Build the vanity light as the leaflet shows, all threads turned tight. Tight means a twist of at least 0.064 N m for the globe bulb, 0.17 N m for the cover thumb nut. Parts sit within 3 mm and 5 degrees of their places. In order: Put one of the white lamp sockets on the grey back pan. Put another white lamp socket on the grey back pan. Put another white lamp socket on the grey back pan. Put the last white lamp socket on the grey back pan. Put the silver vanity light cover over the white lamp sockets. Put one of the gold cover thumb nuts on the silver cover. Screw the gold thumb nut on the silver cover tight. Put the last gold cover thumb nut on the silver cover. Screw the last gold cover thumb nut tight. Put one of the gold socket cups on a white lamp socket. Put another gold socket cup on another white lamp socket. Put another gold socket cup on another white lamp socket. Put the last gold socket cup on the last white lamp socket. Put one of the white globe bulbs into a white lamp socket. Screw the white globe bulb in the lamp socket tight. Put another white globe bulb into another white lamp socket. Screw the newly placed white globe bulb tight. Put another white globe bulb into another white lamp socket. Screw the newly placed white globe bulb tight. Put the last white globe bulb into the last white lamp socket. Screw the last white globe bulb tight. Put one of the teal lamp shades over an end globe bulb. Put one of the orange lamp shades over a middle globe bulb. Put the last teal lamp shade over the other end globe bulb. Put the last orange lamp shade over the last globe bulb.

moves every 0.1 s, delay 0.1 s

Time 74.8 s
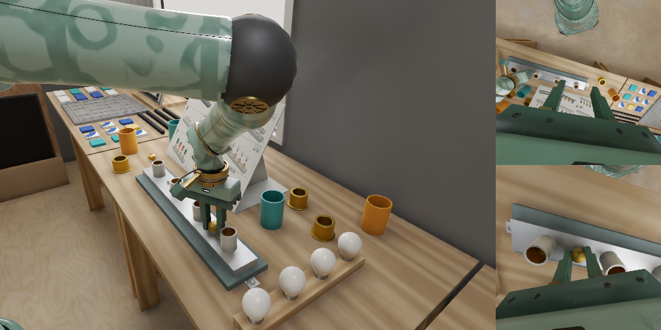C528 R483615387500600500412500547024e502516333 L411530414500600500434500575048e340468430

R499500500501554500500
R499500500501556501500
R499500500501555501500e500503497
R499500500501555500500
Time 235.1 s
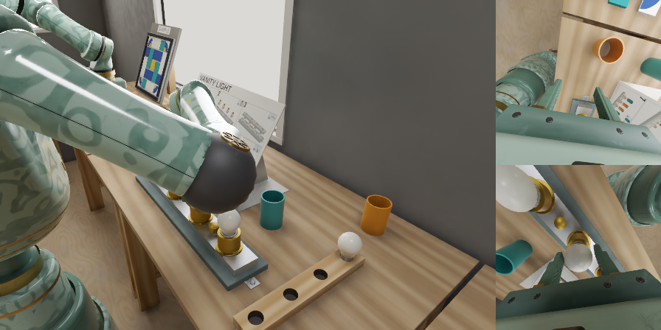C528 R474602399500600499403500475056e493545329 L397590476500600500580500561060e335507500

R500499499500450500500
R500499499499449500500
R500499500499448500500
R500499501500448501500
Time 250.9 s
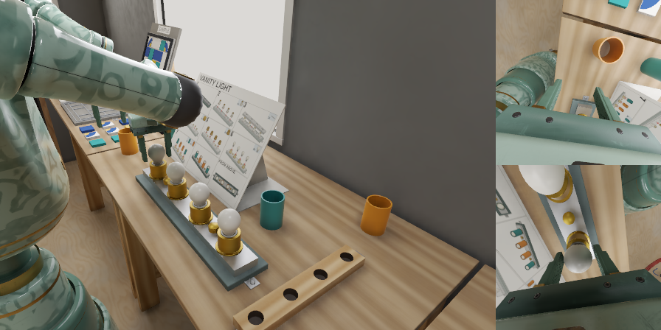C528 R437602446500600500421500438056e471539382 L397590476500600500580500561060e335507500

R500499500500444501500
R500499499500444501500
R500499499500443500500
R499499500500443500500
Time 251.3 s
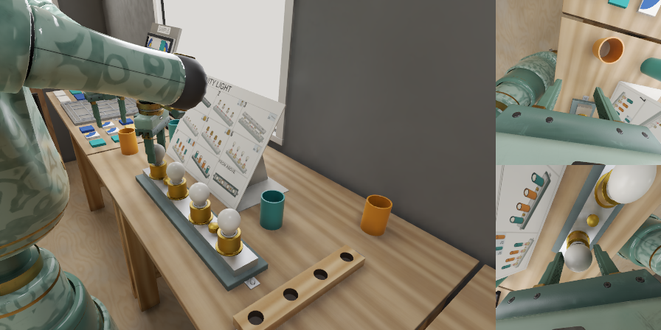C528 R437602446499600499495499400056e473533384 L397590476500600500580500561060e335507500

R500499500500444500500
R500499500500444500500
R500499500500443500500
R500499500500443500500
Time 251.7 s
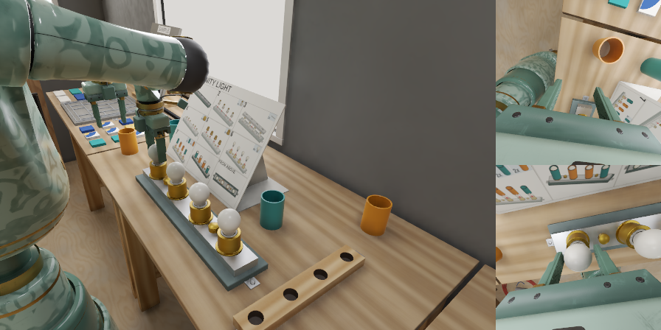C528 R437602446500600499572500431056e473526386 L397591476500600500580500561060e335507500

R500499500500444500500
R500499499500444500500
R500499499499443500500
R500500500499444500500
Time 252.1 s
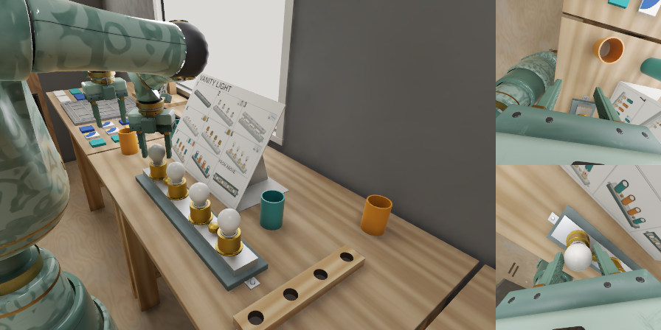C528 R437601446500600500599500510056e473521388 L397591476500600500580500561060e335507500

R500500501500444501500
R500499500500443501500
R499499499500444500500
R499499500500444500500
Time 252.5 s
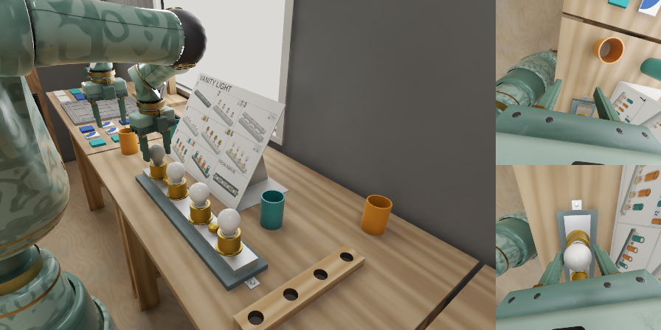C528 R437602446499600499557501582056e472517390 L397591476500600500580500561060e335507500

R500500500500443500500
R500499500500443500500e499496501
R500499499500444500500
R500500499500444500500
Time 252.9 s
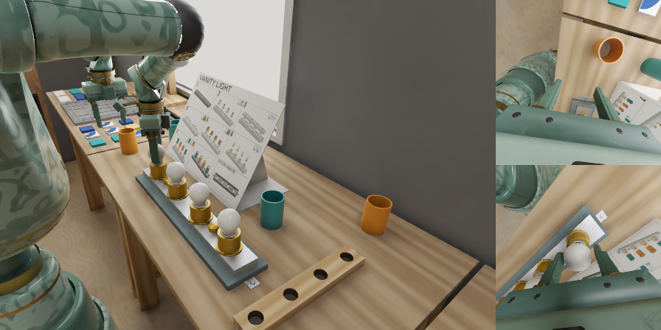C528 R437601446500600499475500597056e471514391 L397590476500600500580500561060e335507500

R500500500500443500500
R500499500500443500500
R500499500500444500500
R499500500500447500500
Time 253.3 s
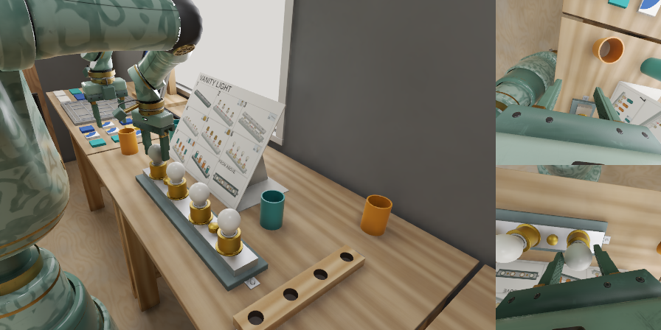C528 R437601446499600500411500545056e470511392 L397591476500600500580500561060e335507500

R500500499500467499500
R500499500500488499500
hold
hold
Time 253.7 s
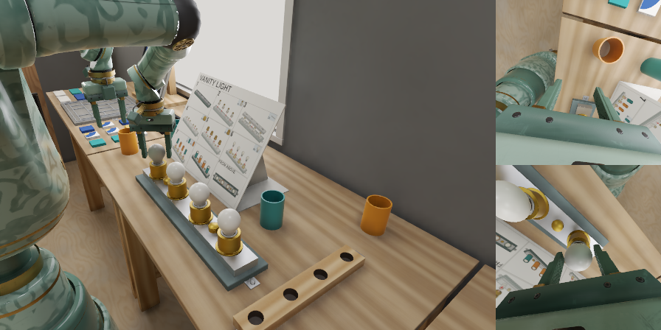C528 R437602446500600500400500495056e470510392 L397591476500600500580500561060e335507500

R500500499500501500487
hold
hold
hold
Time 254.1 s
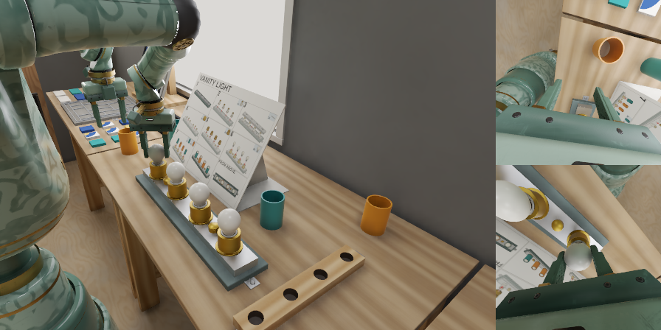C528 R437602446500600500400500496045e470510392 L397590476500600500580500561060e335507500

R500500500500504500500
R500500500500523500500
R500500500500544500500
R500500499500554500500
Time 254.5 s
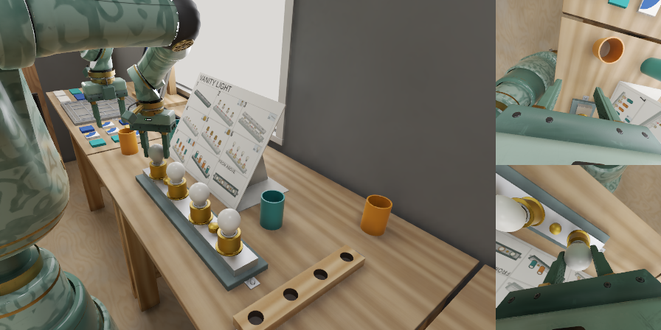C528 R437602446500600499402500520045e470510392 L397590476500600500580500561060e335507500

R500500499500557501500
R499500499501557501500e505508496
R499500500500556500500
R500500500500556500500
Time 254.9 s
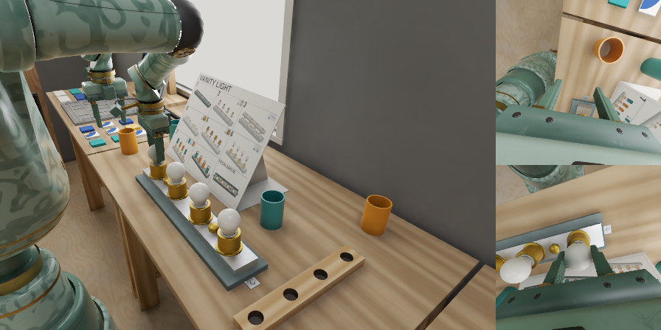C528 R437602446500600499450500587045e471512391 L397591476500600500580500561060e335507500

R500500500500557500500
R500500499501557500500
R500500499501556500500
R499500500500556500500
